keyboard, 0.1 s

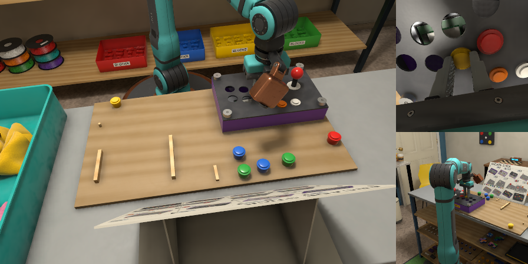R 155 522 595, 0 100 0, 99 0 12, 23. Camera 610, -4 75 66, 100 6 0

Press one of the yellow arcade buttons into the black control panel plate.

> r3 x12
